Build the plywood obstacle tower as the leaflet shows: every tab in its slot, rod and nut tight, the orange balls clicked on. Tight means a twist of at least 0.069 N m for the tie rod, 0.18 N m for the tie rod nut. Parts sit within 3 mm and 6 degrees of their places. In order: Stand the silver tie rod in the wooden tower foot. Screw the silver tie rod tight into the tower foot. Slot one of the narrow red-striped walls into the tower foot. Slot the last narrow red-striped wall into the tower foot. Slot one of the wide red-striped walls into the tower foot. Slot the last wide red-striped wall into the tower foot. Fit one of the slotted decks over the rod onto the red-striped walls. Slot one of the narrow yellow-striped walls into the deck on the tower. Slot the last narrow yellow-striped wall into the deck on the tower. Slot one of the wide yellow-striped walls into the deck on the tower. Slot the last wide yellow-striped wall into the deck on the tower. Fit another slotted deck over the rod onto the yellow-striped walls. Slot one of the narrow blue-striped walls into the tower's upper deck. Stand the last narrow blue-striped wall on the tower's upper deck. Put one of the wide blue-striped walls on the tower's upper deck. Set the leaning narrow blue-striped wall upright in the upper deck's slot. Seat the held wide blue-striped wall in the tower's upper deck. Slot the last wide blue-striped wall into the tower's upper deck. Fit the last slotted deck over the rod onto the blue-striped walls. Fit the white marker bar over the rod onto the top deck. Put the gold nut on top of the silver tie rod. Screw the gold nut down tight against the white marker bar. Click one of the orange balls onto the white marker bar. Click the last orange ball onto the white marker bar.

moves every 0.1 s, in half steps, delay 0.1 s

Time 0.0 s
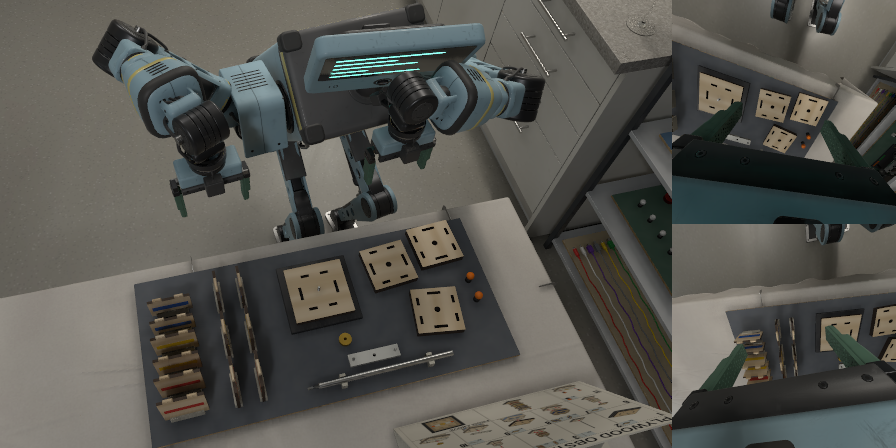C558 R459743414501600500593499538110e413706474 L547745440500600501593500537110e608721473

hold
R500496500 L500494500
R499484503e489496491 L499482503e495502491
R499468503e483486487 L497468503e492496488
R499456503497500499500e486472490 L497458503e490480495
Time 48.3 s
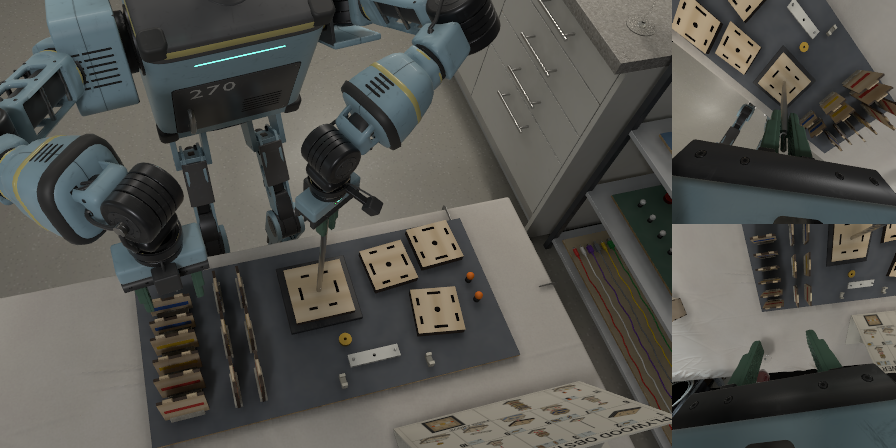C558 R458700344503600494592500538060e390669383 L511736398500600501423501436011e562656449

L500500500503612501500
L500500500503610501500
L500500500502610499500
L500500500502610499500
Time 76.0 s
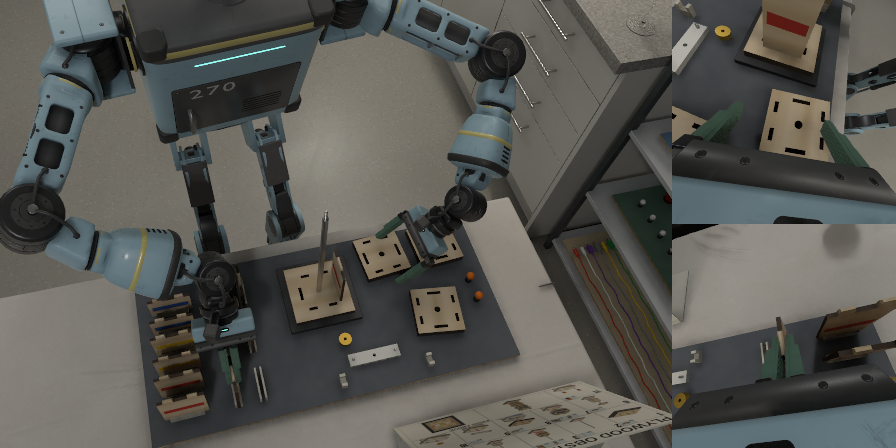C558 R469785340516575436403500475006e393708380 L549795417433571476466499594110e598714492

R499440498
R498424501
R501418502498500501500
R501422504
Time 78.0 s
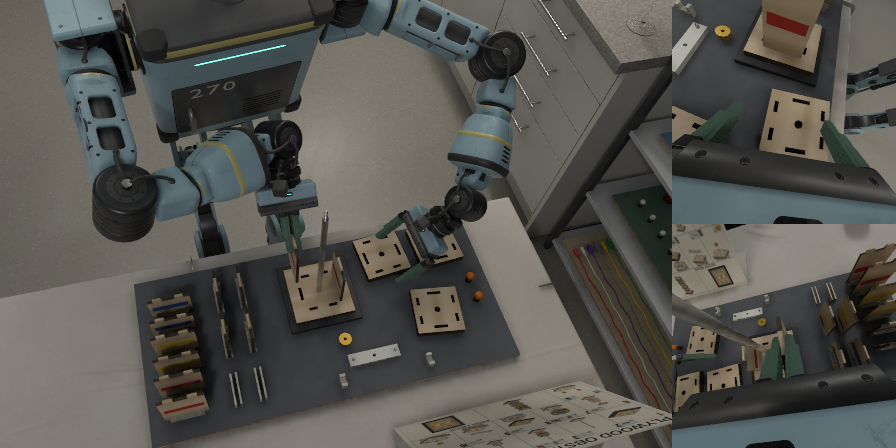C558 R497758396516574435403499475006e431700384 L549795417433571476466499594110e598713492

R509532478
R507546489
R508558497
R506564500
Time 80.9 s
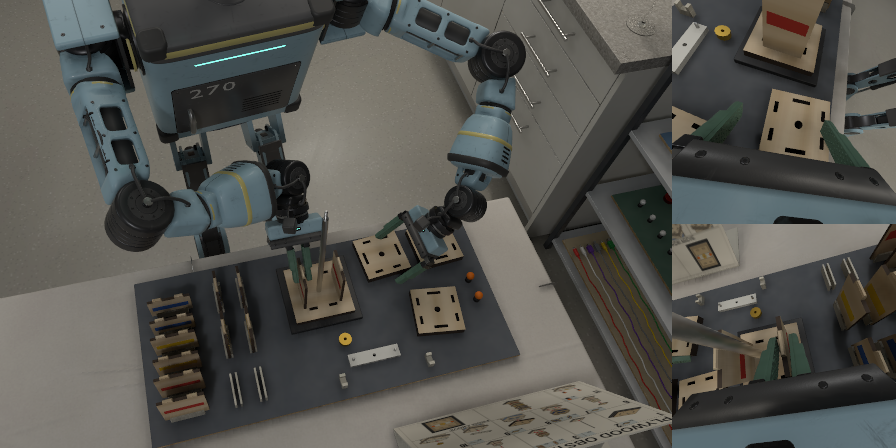C558 R500781392516575435403499475016e433714387 L549795417433571476466499594110e598714492

R498456501
R496454499
R484458495
R470464491
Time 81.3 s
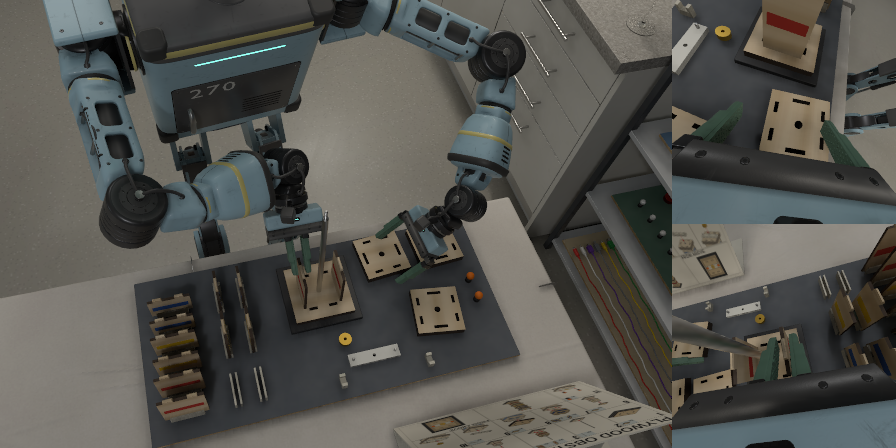C558 R499771392516575435403500475016e432708385 L549795417433570476466499594110e598713492

R451460487
R434450480
R429444471499498498500
R437446464500496494506
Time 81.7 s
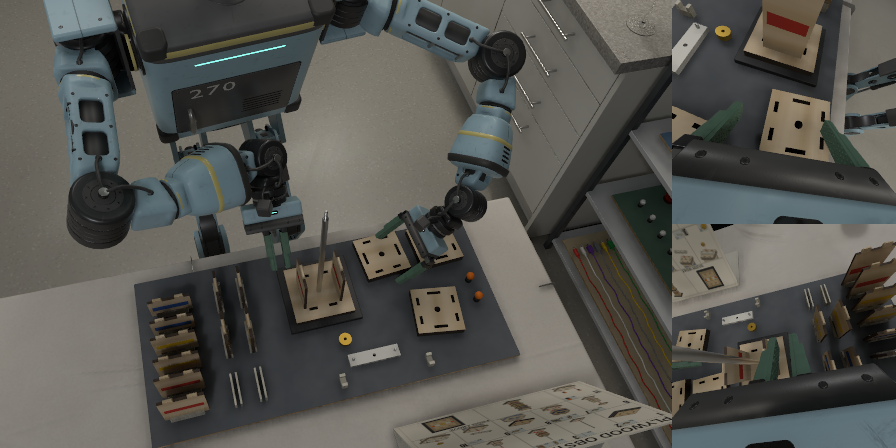C558 R488761389517574435403500475016e422701381 L549795417433570476466499594110e598713492

R476458453501490485500
R519474443501484477500
R547486438497480473500
R560492440496476474500e464504499
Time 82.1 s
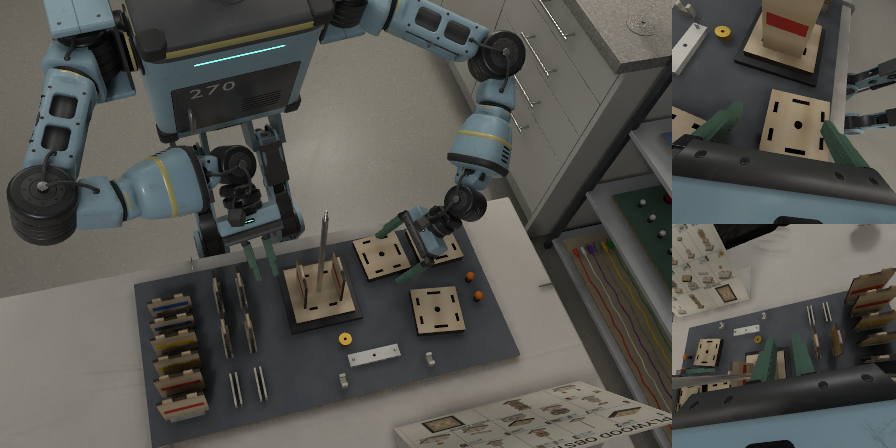C558 R485753378532571438407513466022e403695378 L549795417433571476466499594110e598713492

R560492440494474475500e468506500
R552490440492472475500
R542488442489470479500
R532488445488470483500
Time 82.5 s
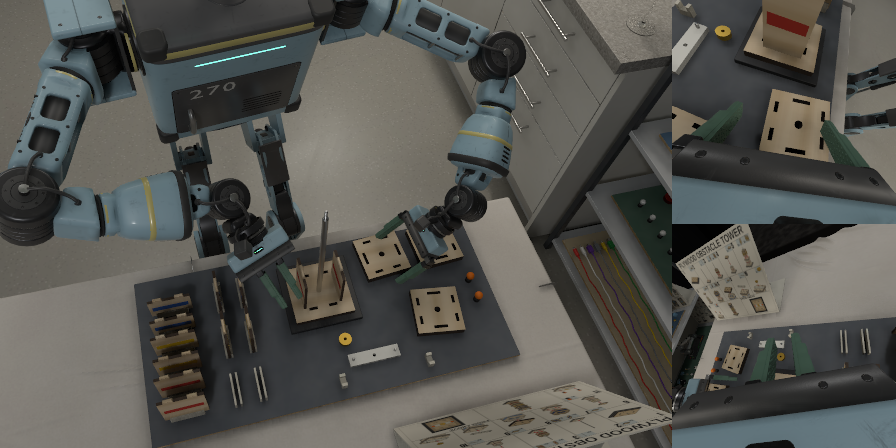C558 R497751364556559443419527448022e396697378 L549795417433571476466499594110e598714492

R523488450487468485500
R516490453484468489500
R505494458483468493500
R498496463484466495500
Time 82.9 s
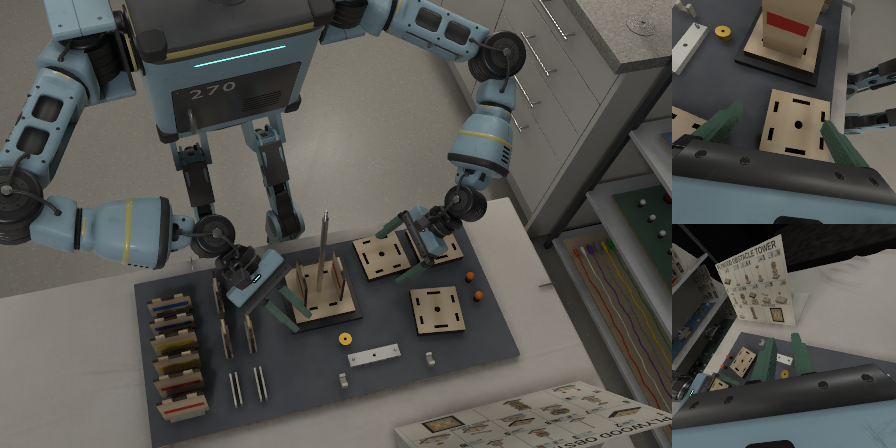C558 R501749353574547452436527428022e389698379 L549795417433571476466499594110e598714492

R489500466482466498500
R479508469484466501500
R472512474485468505500
R465516476484468508500
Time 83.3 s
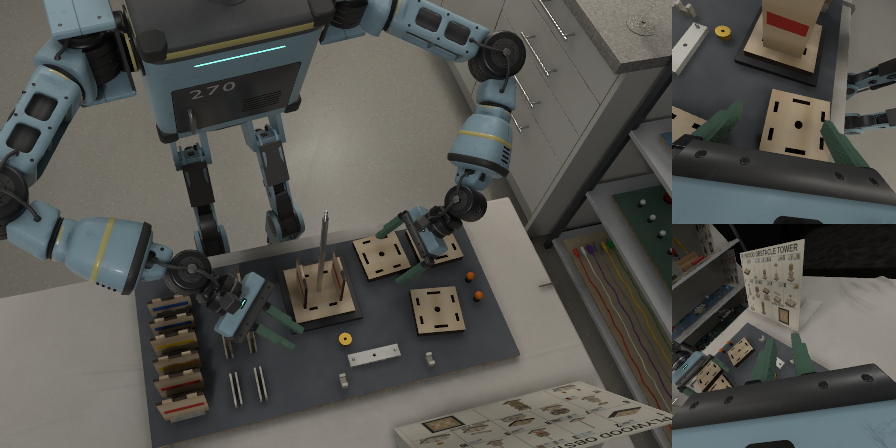C558 R497749346585542467457517411022e383697380 L549795417433571476466499594110e598714492

R456522481485468511500
R448526484487468513500
R440530484491468516500
R432536487491468518500
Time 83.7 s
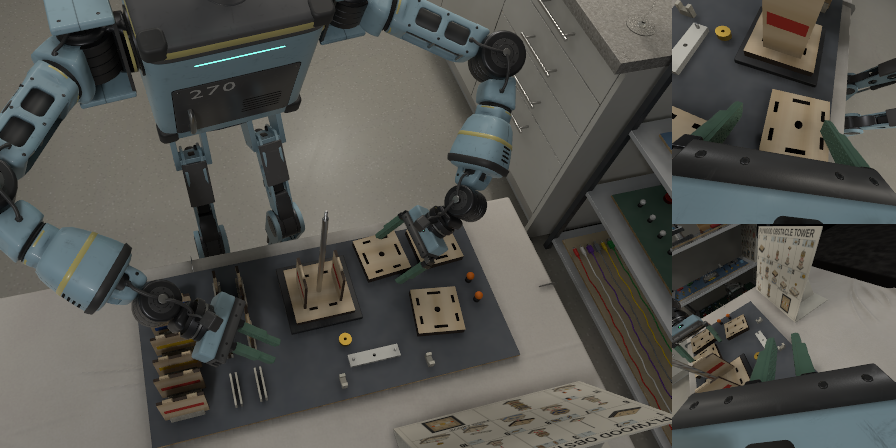C558 R487754342587546483479505402022e379693381 L549795417433571476466499594110e598714492

R425536489492468520500
R416540495495470523500
R408538497498472524500e481492506
R404540498499472523500e473510509
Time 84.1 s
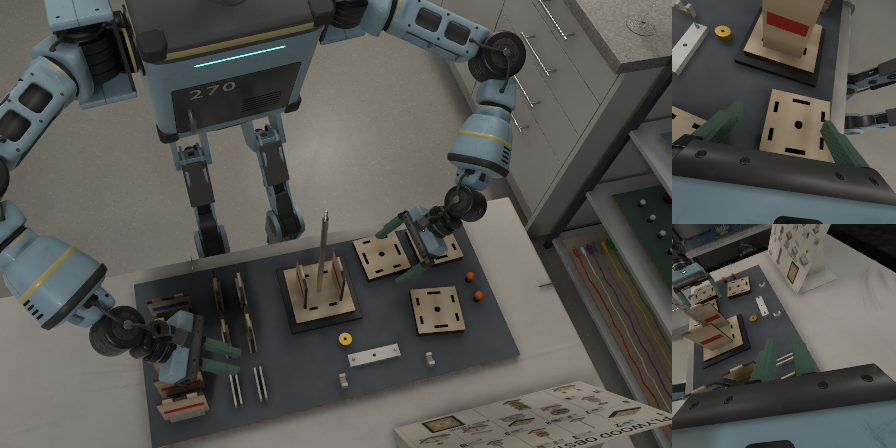C558 R470762341582558500502498400022e377689382 L549795417433571476466499594110e598714492

R403540499499474523500e470520510
R405538500502476525500e473524509
R424532500503480520500e480522509
R449526498500486513500e492518503
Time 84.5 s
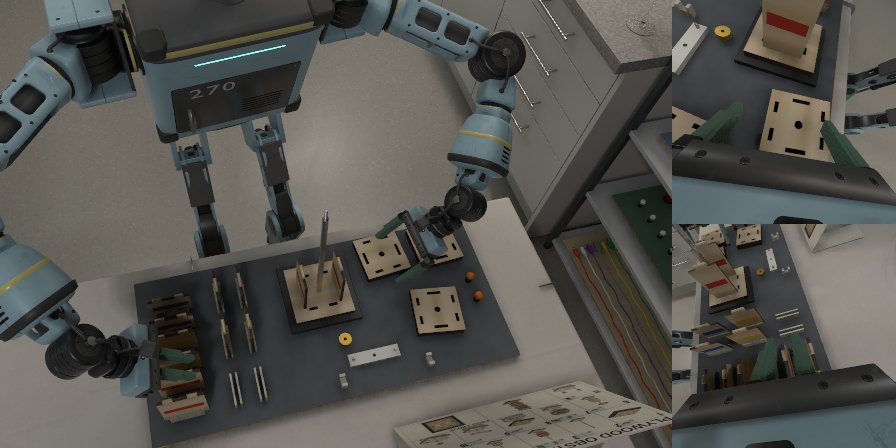C558 R449770341569571515521501402022e370692384 L549795417433571476466499594110e598713492

R475526500500494506500e500516500
R492526501e504516499
R498518501e505512496
Re503504497
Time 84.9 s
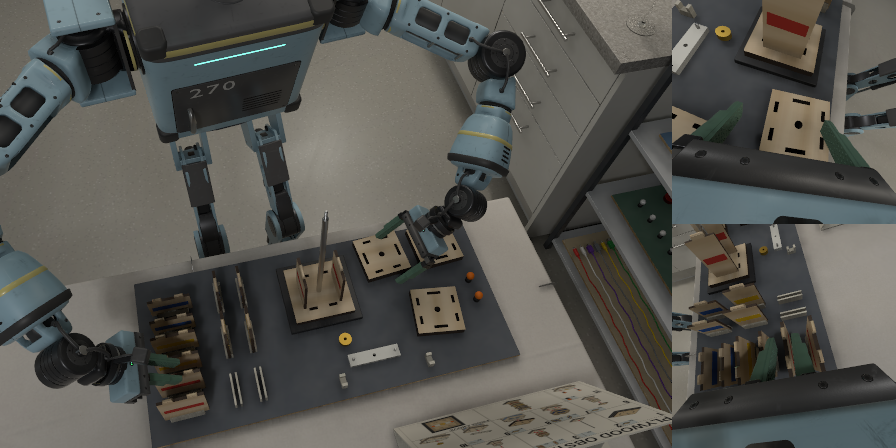C558 R444775341565574518525502403022e369696385 L549795417433571476466499594110e597713492

hold
hold
R503510501
R505520503499498498500
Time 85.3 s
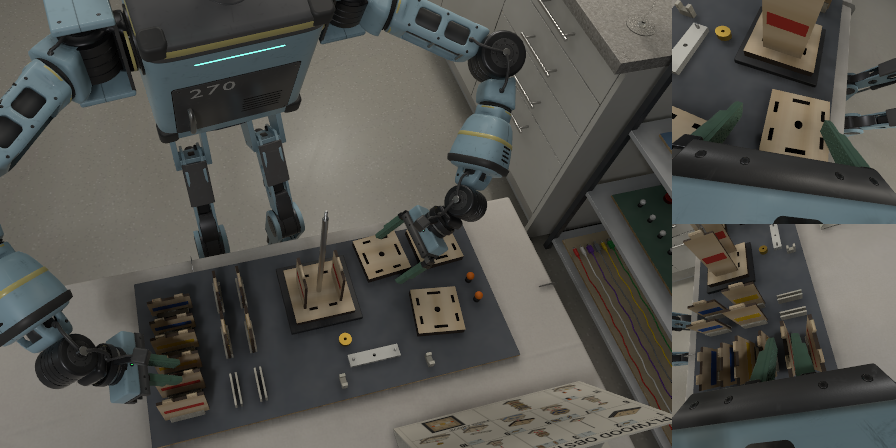C558 R444776341565574518525502403022e370696385 L549795417433571476466499594110e598713492

R507528502
R507532502499500498500
R503530503
R501522502
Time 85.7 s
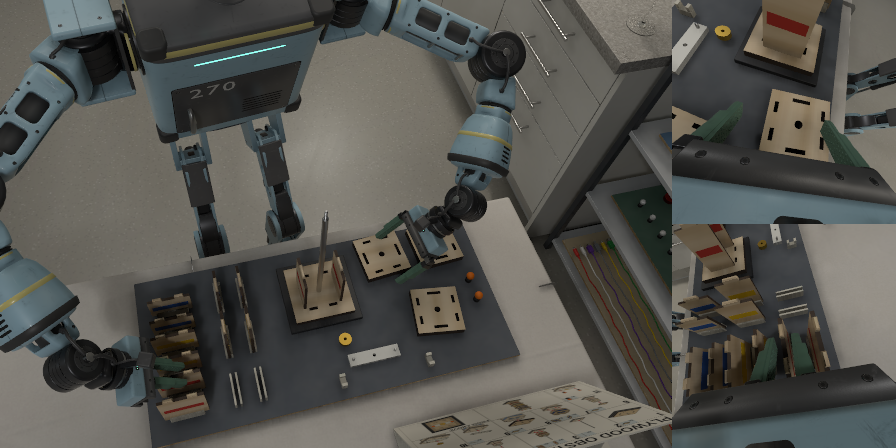C558 R445782342566573519526501403022e371700384 L549795417433571476466499594110e598713492

R500510500
R500504500
hold
R500500500500500500478
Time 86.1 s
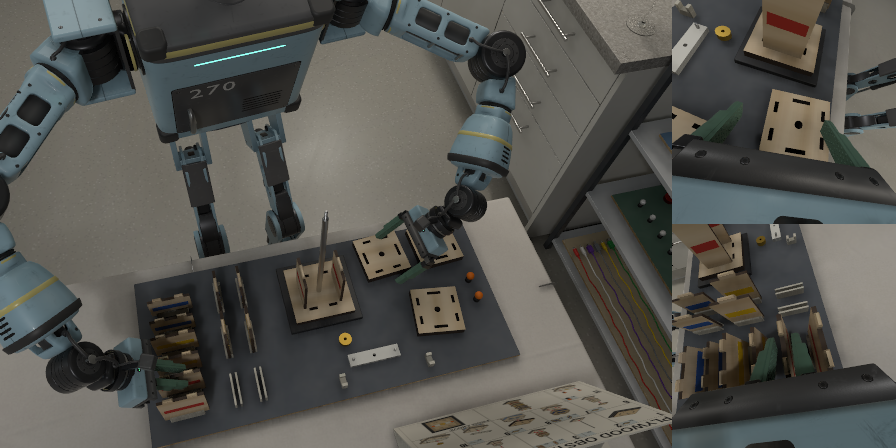C558 R445784342566573518526501403022e372702384 L549795417433571476466499594110e598713492

hold
hold
hold
R500498500
R500484500
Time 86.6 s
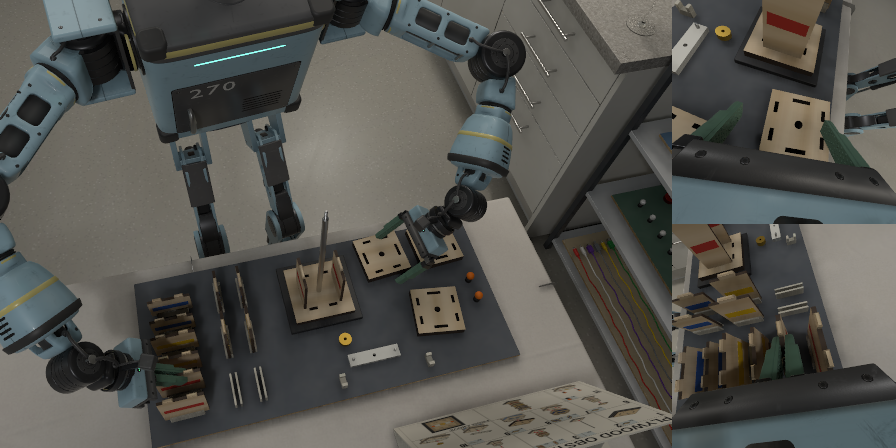C558 R445784342566573518526501403006e372702384 L549795417433571476466499594110e598713492

R500466500
R498442501
R498424501
R500418500
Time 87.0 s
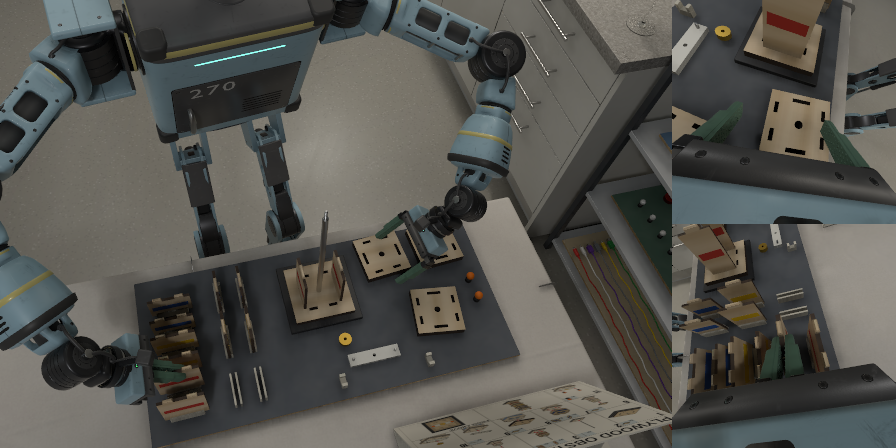C558 R445777342566573518525501403006e370698385 L549795417433571476466499594110e598713492

R503422501e485454507
R513434508500500500500
R529448518
R548472530
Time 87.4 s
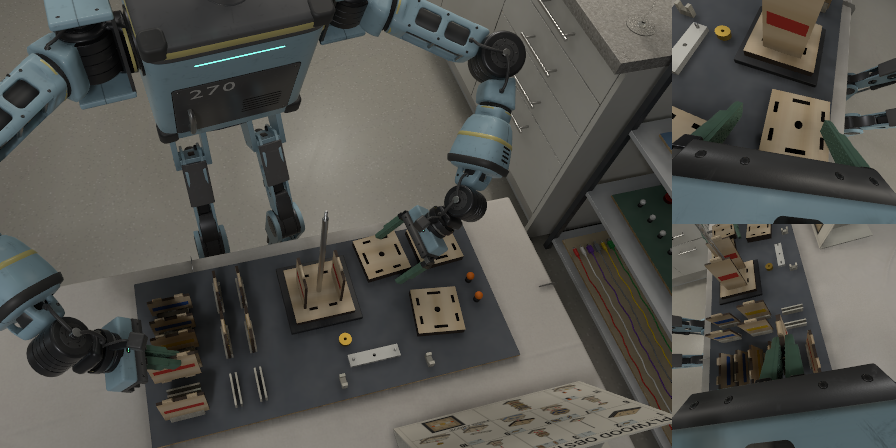C558 R446760342566573518525501403006e366689386 L549795417433571476466499594110e598714492

R562490540
R575498548
R584498554e542480486
R589498557e552476485
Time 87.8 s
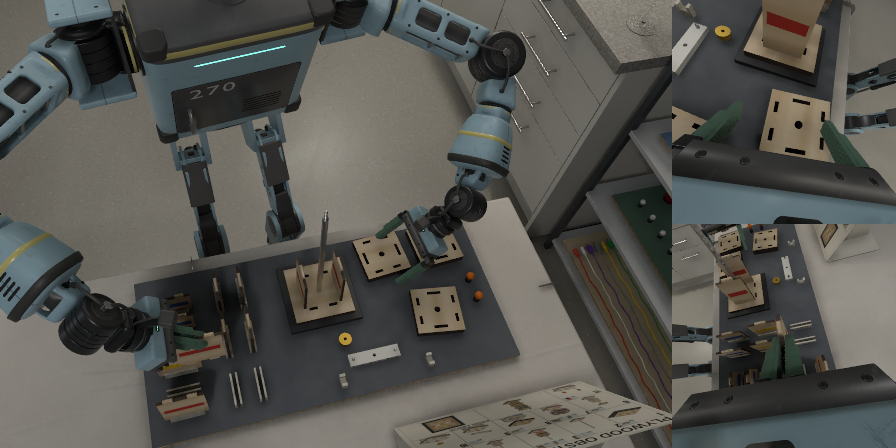C558 R459757350566573518526501403006e370685385 L549795417433571476466499594110e598714492

R588498555e556478485
R587502557e561482486
R586502555e566480488
R586498555
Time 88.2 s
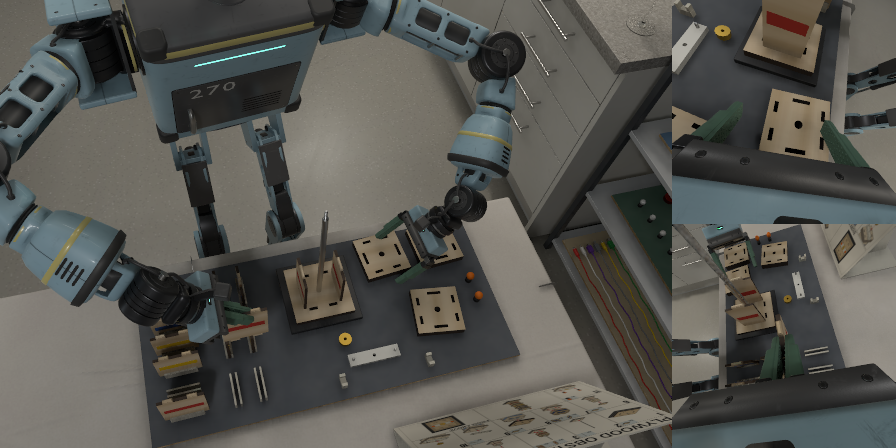C558 R479757362565573518526502403006e382680381 L549795417433571476466499594110e598714492

R587498557
R589500557
R586500555
R575500548
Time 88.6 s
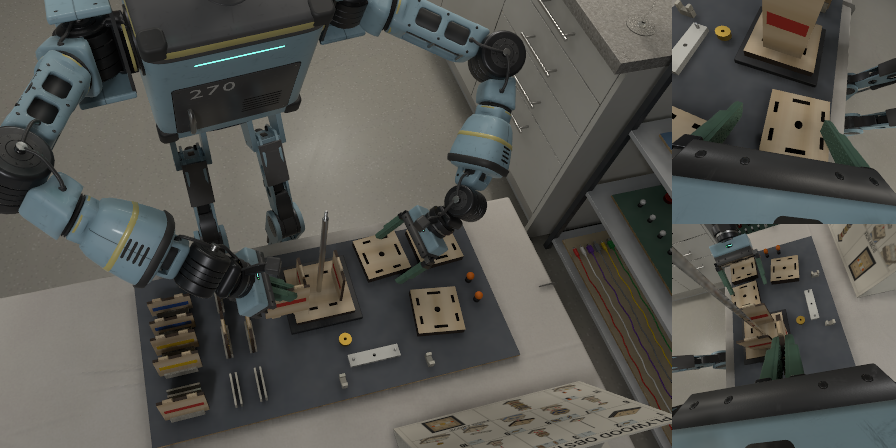C558 R498757374565573518525502403006e399676380 L549795417433571476466499594110e598713492

R562502540
R546510531
R530520521
R517534513
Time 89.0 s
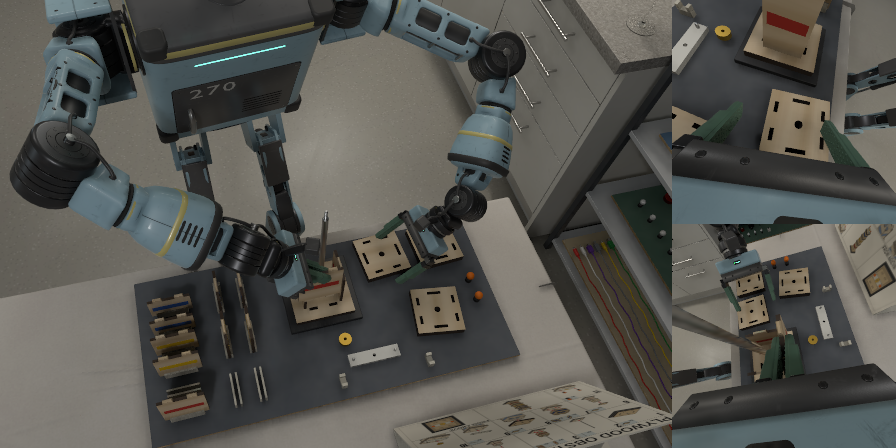C558 R513758383565574518525501403006e414674381 L549795417433571476466499594110e598713492

R507546508
R500558506
R499562504
R499552503
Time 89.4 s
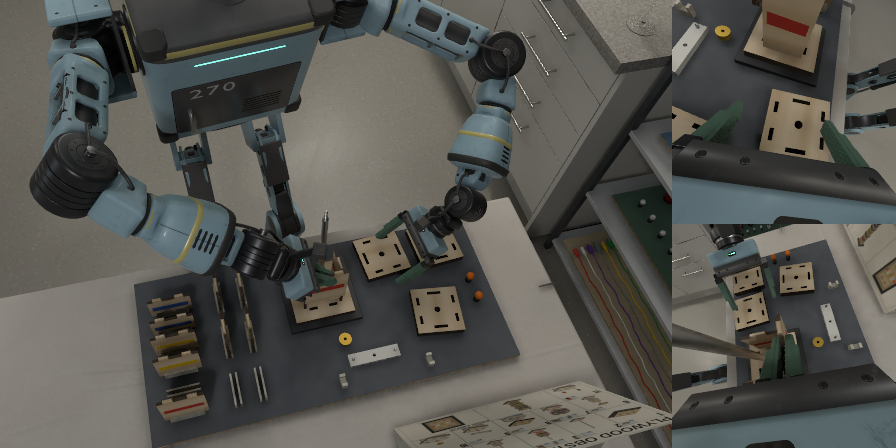C558 R515767385565574518525501403006e418680381 L549795417433571476466499594110e598714492

R499538503
R498520501
hold
hold
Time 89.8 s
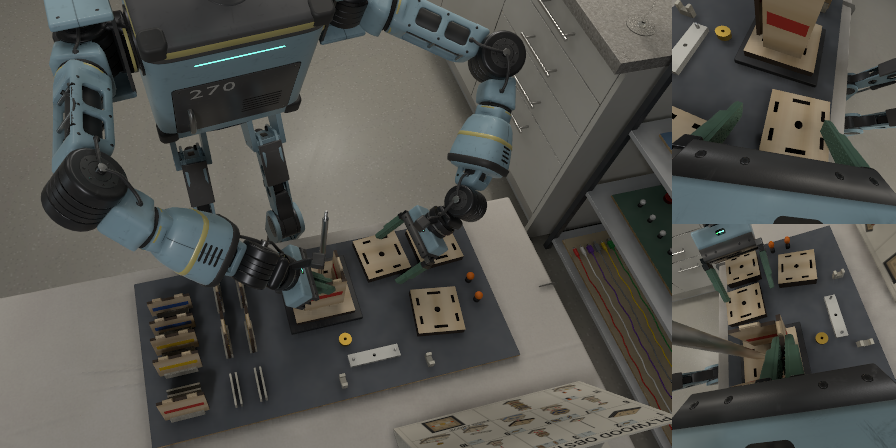C558 R515776386565574518525501403006e420687380 L549795417433571476466499594110e598714492

hold
R501498504
R501498508502502499500
R499502509
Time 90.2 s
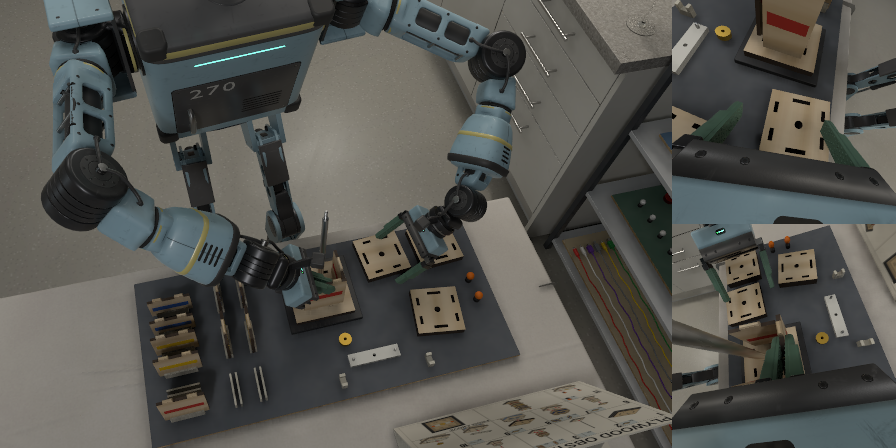C558 R515776386565574518525501403006e420687380 L549795417433571476466499594110e598714492

R499506504
R500508500
R500510500
R500510500
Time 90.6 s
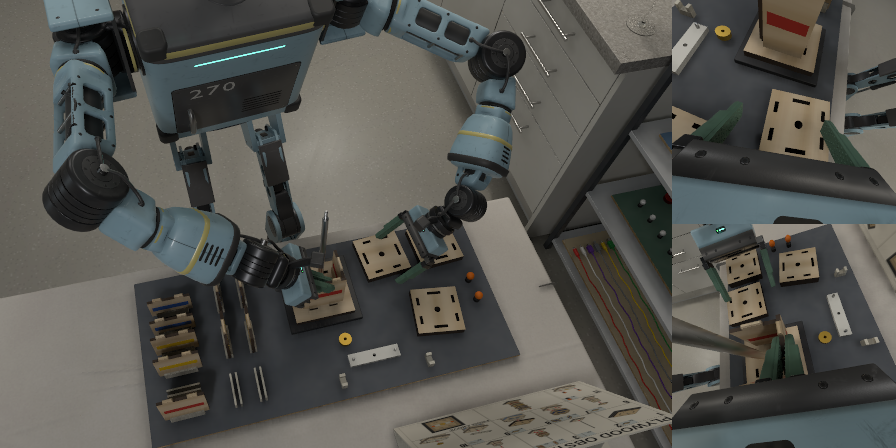C558 R515777387566573518524502403006e420687380 L549795417433571476466499594110e598714492

R500510500
R500510500
R500510500
R500508500
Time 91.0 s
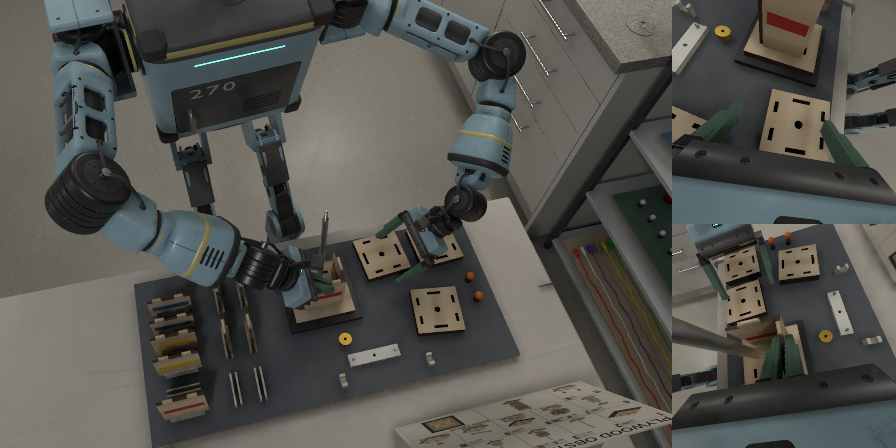C558 R515780387566573518524502403006e420689380 L549795417433571476466499594110e598714492

hold
hold
R500500500500500500511
R500496500
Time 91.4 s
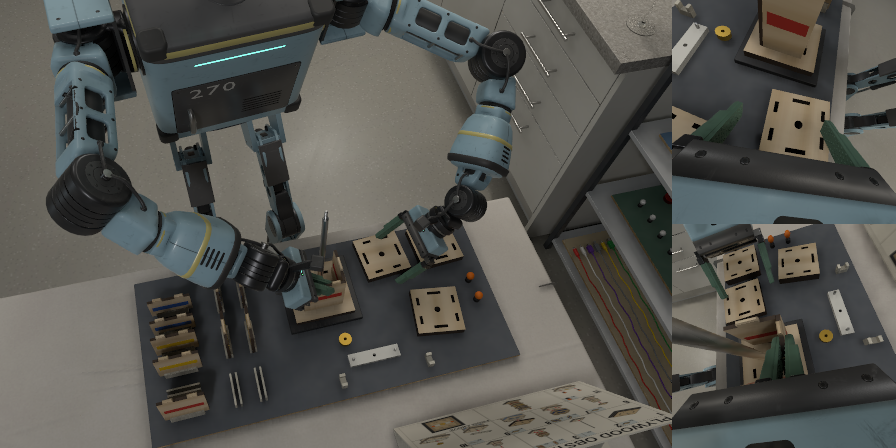C558 R515780387566573518524502403006e421690380 L549795417433571476466499594110e598714492

R500482500
R498466501
R496456501
R493452498
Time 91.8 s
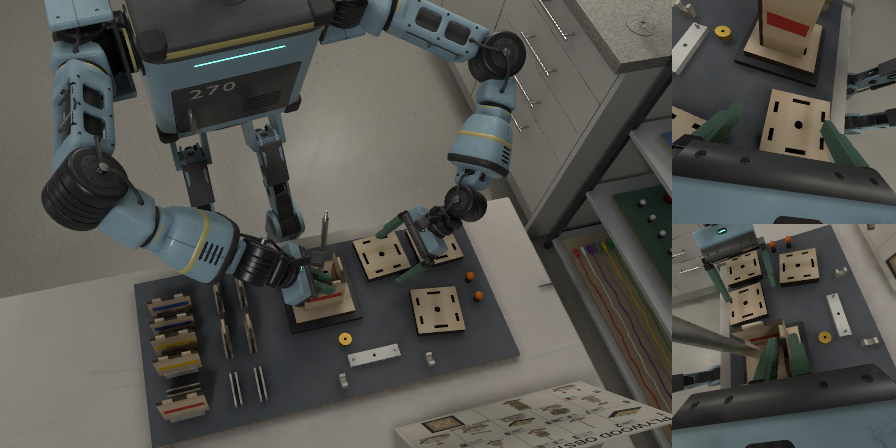C558 R514775387566573518524502403017e420687380 L549795417433571476466499594110e598714492

R484454495
R469460489
R447466474
R430474456e422488495
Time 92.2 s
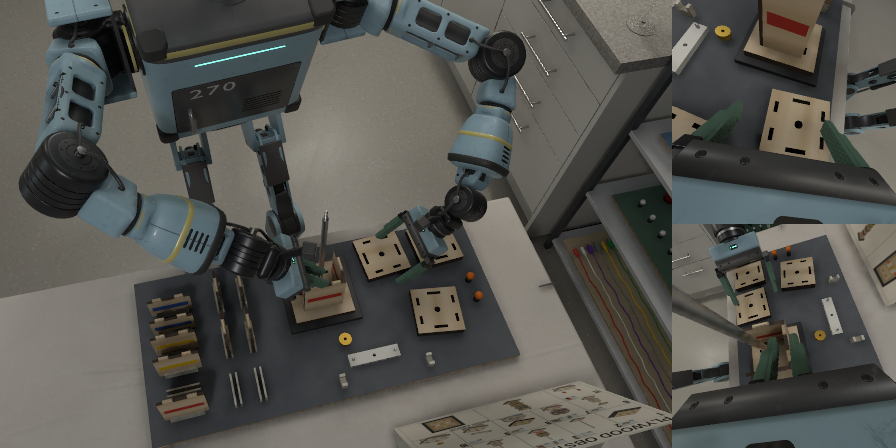C558 R509766386566573518524502403017e415679380 L549795417433570476466499594110e598714492

R425488441e418510494
R424504431
R422514425
R424512424498500501506
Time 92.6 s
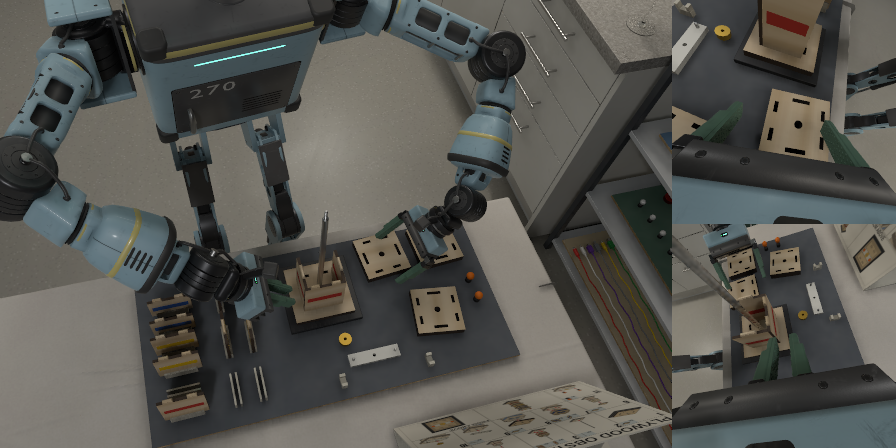C558 R493764373566573518525502403017e397680379 L549795417433571476466499594110e598714492

R425512426
R425512426
R425514426e456530508
R423514427e466526507
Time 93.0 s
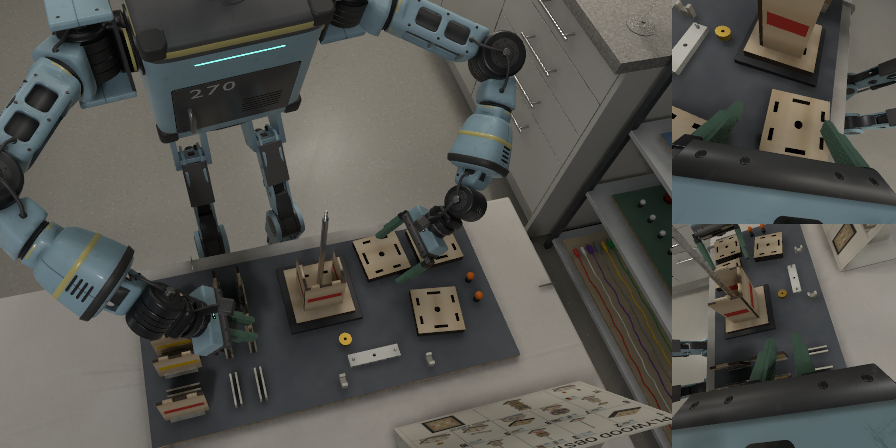C558 R475767357566573518525501403023e383689380 L549795417433571476466499594110e598713492

R425512426e473526507
R425512426e482526504
R428512429
R432512434
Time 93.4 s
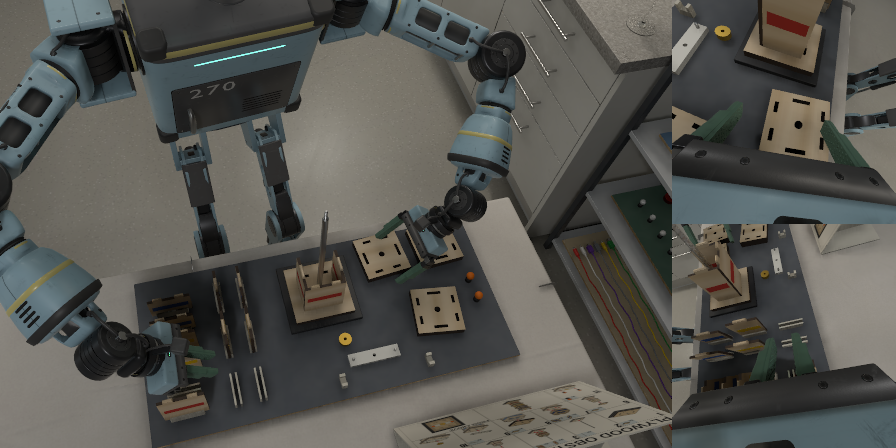C558 R458769341566573518525501403023e377694382 L549795417433571476466499594110e598713492

R447510450
R465514465
R484520482
R494524494
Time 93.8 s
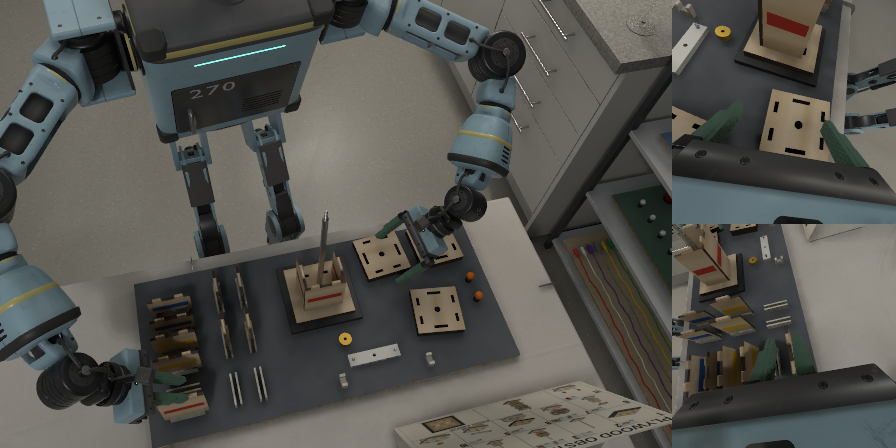C558 R448772331566573517525501403023e377699382 L549795417433571476466499594110e598713492

R499516498
hold
hold
hold
R500510500
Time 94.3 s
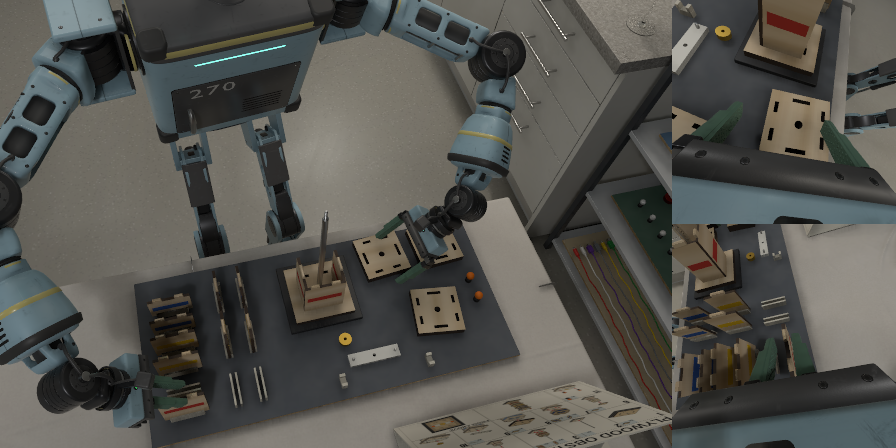C558 R447775331566573517525501403023e378702382 L549795417433571476466499594110e598713492

R500522500
R503534501502498499500
R502536499
R500532500
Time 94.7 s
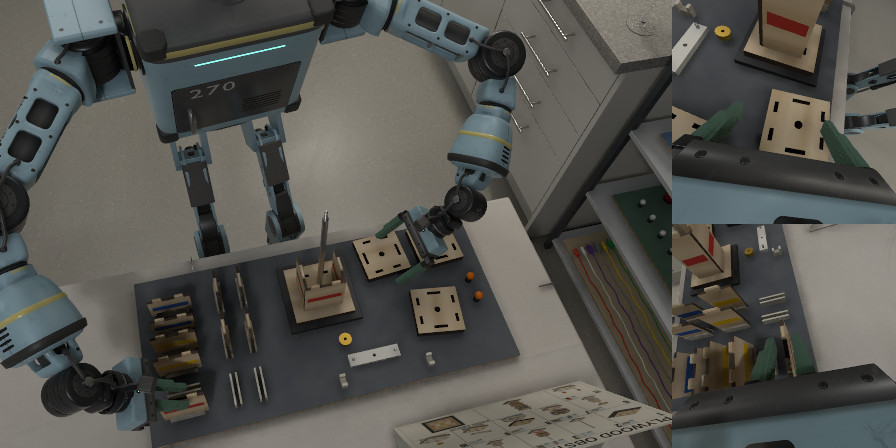C558 R448780331566573518525501403023e380705382 L549795417433571476466499594110e598713492

R500524500
R500512500
hold
hold
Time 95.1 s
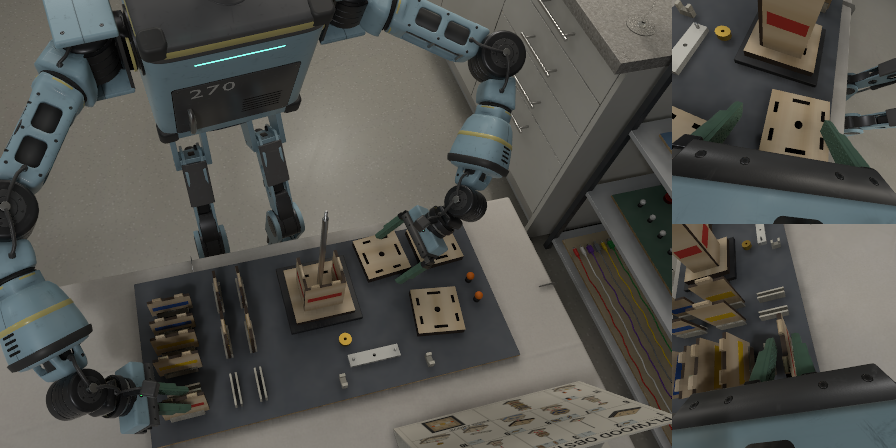C558 R448784331566573518526501403023e382708382 L549795417433571476466499594110e598713492

R500500500500500500478
hold
hold
hold
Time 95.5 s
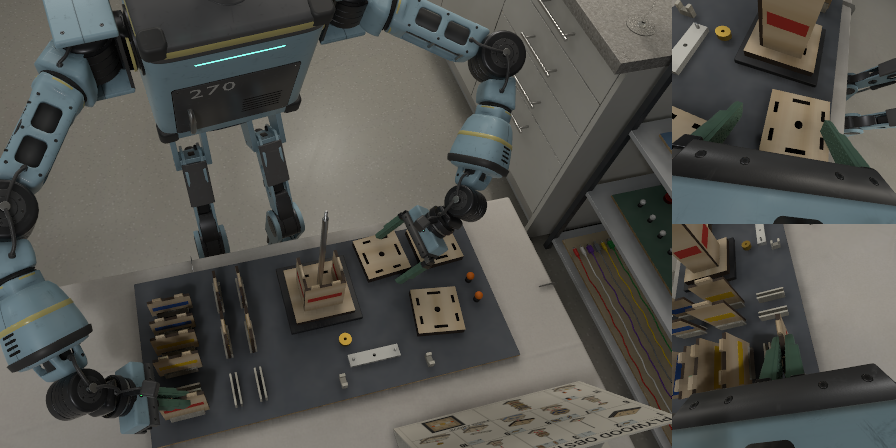C558 R448784331566573518525501403006e382708382 L549795417433571476466499594110e598713492

R500498500
R500484500
R498464501
R498442501e481456500
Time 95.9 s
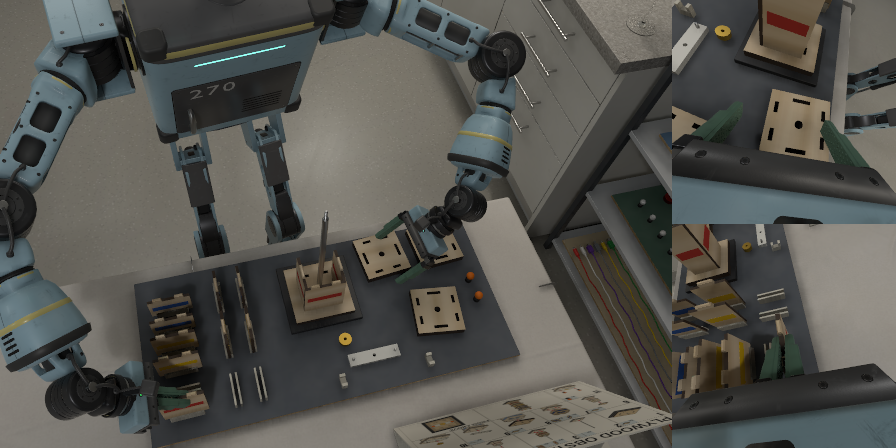C558 R448782331566573518525501403006e381708382 L549795417433571476466499594110e598714492

R498424501e479446501
R500416500
R501420504
R510436516500494500500
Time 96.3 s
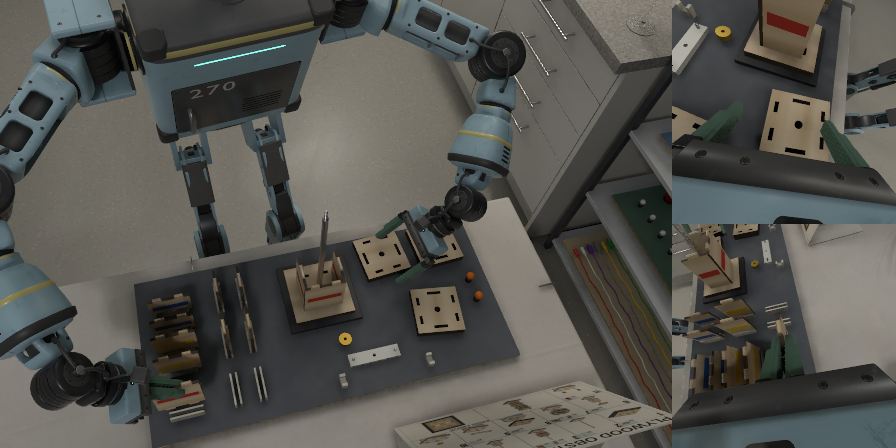C558 R448766331566573518525501403006e377697382 L549795417433570476466499594110e598713492

R519450532500486500500
R531472549501478502500
R540488563500474500500
R549500576500468500500e518488496
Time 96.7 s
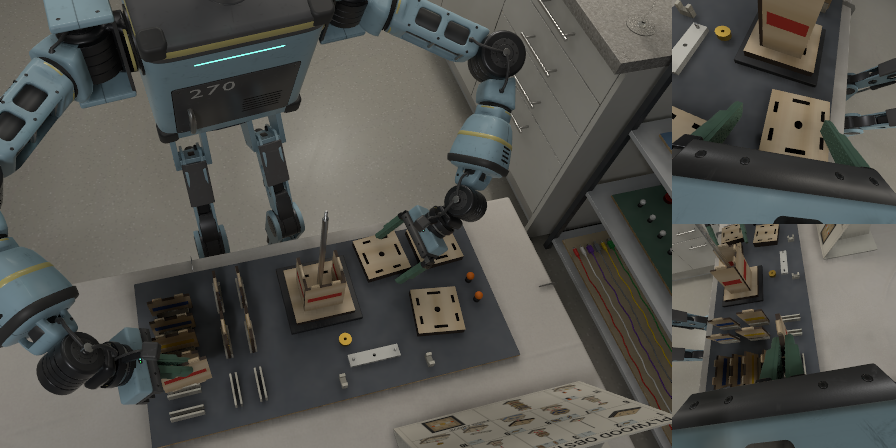C558 R453757339563573526537501407006e375691382 L549795417433571476466499594110e598713492

R551500582500464500500e527488493
R552500586501464502500e533492491
R552500586501464502500e539496489
R551500584500464500500e541496490
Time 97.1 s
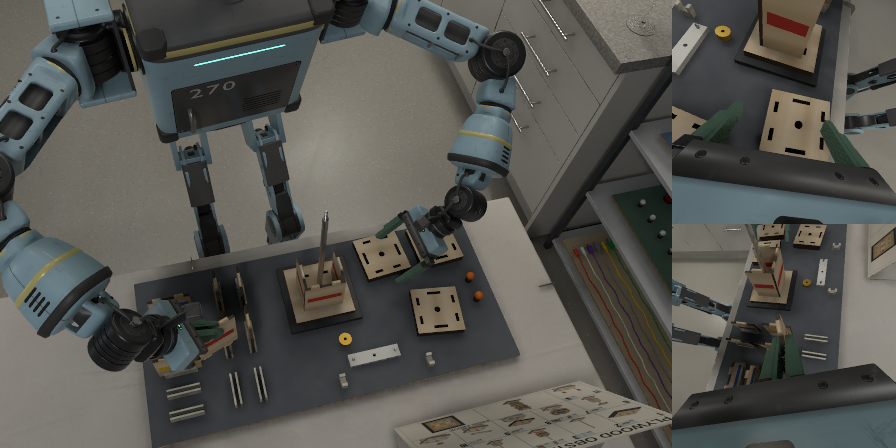C558 R464757357554573542560502420006e380689381 L549795417433571476466499594110e598713492

R551500584500464500500e546496491
R551500584500464500500e552496491
R551500584500464500500
R552500586500470500500
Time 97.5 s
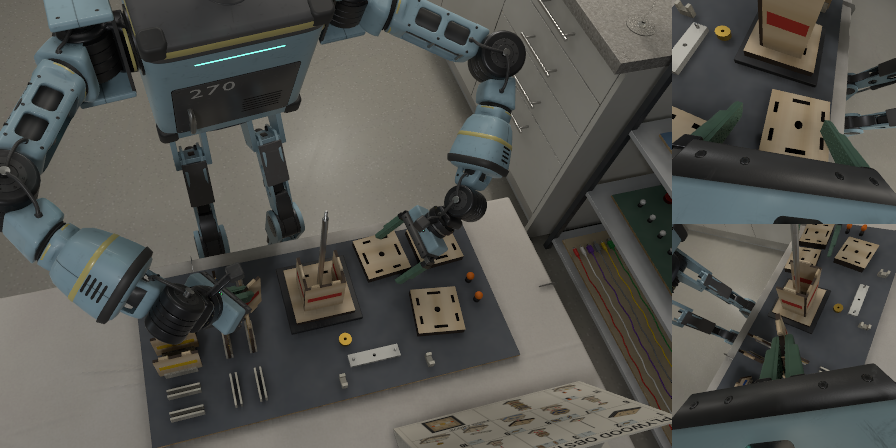C558 R476757375541573554579501439006e390688379 L549795417433571476466499594110e598713492

R553500588500480500500
R553500588502498499500e538486500
R551498584502514499500e522482501
R548498575500528500500e511478502
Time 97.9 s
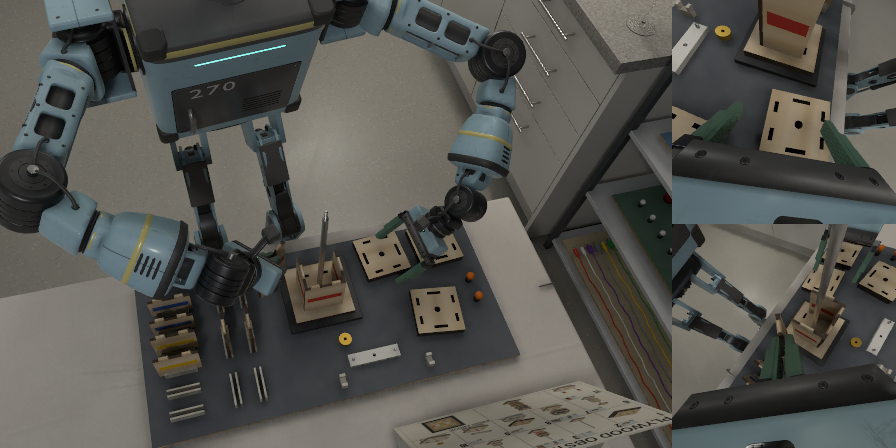C558 R488757394535573558585502447006e400687378 L549795417433571476466499594110e598713492

R543500566501534497500e509472503
R541498552501536497500e516464505
R536500538500538500500e523464507
R533498523500538500500e527456510
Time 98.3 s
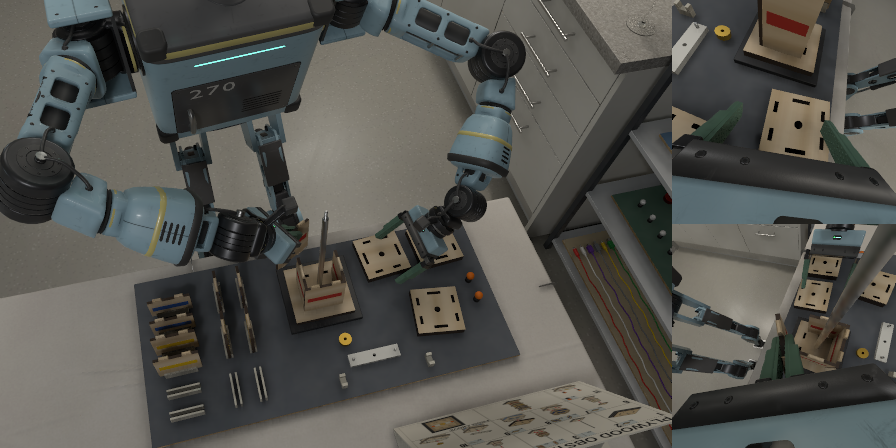C558 R498757407548573548569502427006e404681379 L549795417433571476466499594110e598714492

R527498512499536498500
R525500504502536499500
R526500502502536499500
R524500502500532500500
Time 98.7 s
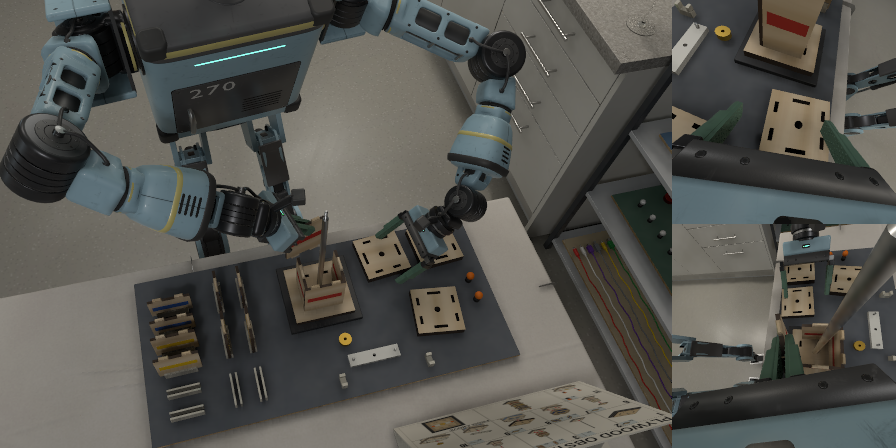C558 R504757409560573533546503411006e410671382 L549795417433571476466499594110e598713492

R520500502498528501500
R515508499500522500500
R510518499500516500500
R508534497500510500500
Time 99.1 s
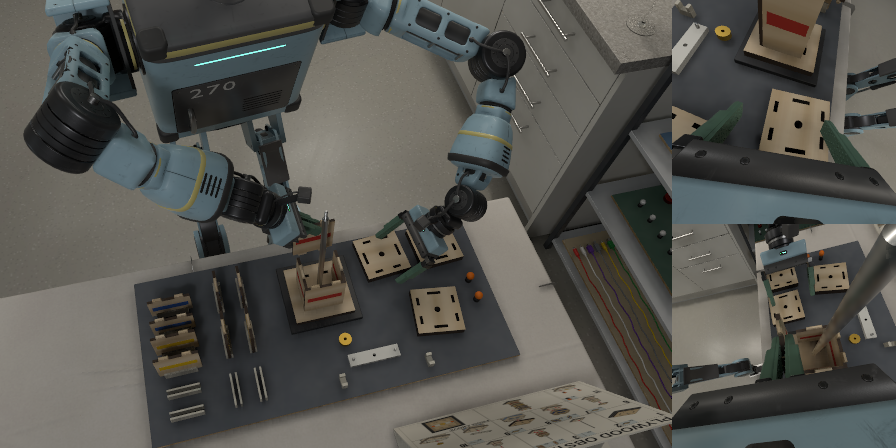C558 R508758409565573521528502404006e421661387 L549795417433570476466499594110e598713492

R505546496
R503558495
R500562494499500498500
R501554496
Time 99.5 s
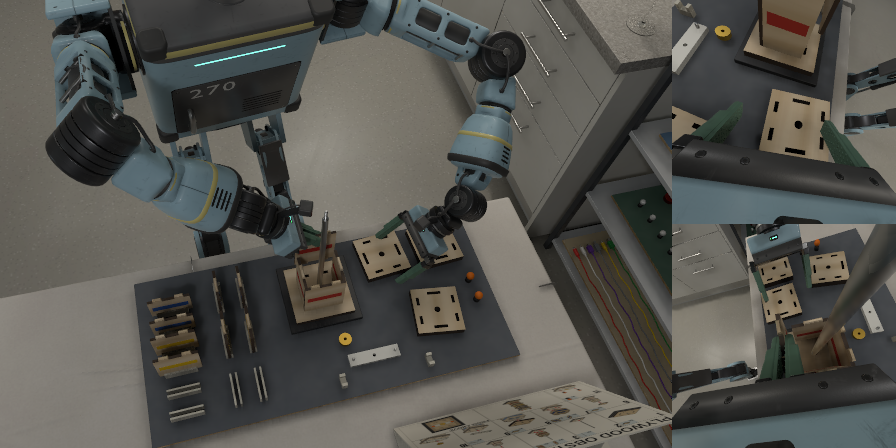C558 R509769408565573519525502403006e427667387 L549795417433571476466499594110e598713492

R501538497
R502518499
R500506500
hold
